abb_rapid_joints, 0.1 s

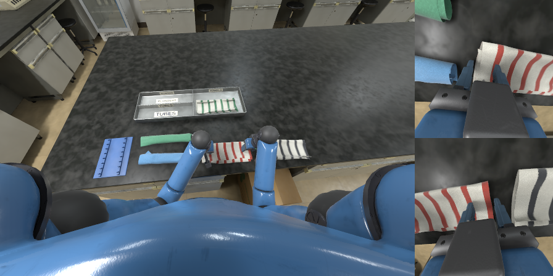R joints 5 -3 126 6 -111 -7, 427 -223 801, 20 8 -98, 10 -99 -7, 46. L joints -34 2 120 -5 -110 37, 408 14 801, 21 -4 -98, 7 -100 6, 46. Torso joints 580. Base. Head 0 60. Camera 97 0 1489, 50 0 -87, 0 -100 0
T_ROB_R: MoveAbsJ [4.9,-3.3,125.8,6.2,-111.4,-7.3], vmax, fine, tool0;
T_ROB_R: g_MoveTo 46.0;
T_ROB_L: MoveAbsJ [-34.3,2.1,119.8,-5.1,-110.3,36.6], vmax, fine, tool0;
T_ROB_L: g_MoveTo 46.5;
Set_torso [579.9];
Set_base [0.0,0.0,0.0];
Set_head [0.0,59.9];

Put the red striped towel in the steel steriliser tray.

T_ROB_R: MoveAbsJ [5.4,-3.0,125.0,7.1,-111.7,-7.6], vmax, fine, tool0;
T_ROB_L: MoveAbsJ [-33.6,2.1,119.2,-3.8,-109.9,36.5], vmax, fine, tool0;
